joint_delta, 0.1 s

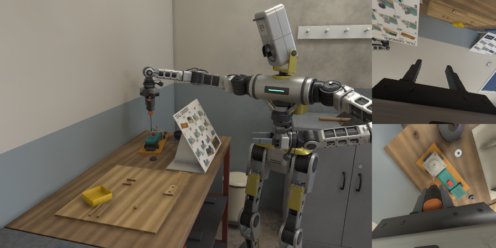R joints 67 97 -59 62 -91 98 141, 255 -699 209, -1 0 -100, -7 100 0, 29. L joints 60 63 -89 128 -85 -14 149, 409 47 215, 50 -87 0, 87 50 -1, 60. Torso joints 466. Base. Camera 1433 539 584, -74 -61 -27, -63 77 -1

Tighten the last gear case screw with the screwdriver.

R500497505499494507502490 L500500500500502500499500
